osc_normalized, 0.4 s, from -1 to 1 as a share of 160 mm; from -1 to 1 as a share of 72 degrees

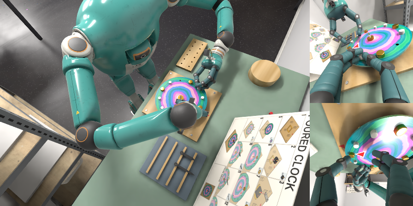R 496 -39 926, -21 46 -86, -90 -43 -1, 50, tips 0 -34 145, 12 33 147, -12 33 147. L 442 67 909, 26 -94 -23, -88 -12 -47, 0, tips 0 9 145, 12 -4 145, -12 -11 147. Base. Camera 654 -289 1594, -37 22 -90, 66 74 -10

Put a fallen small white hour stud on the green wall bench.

[0.000, 0.000, 0.000, 0.000, 0.000, 0.000, 0.21, 0.000, 0.000, 0.000, 0.000, 0.000, 0.000, 0.000, 0.000, 0.000, 0.010, 0.001, 0.000, 0.023, 0.027, 0.000, 1.00, 0.000, 0.000, 0.000, 0.000, 0.000, 0.000, 0.000, -0.014, 0.006, 0.000, 0.000, 0.000]
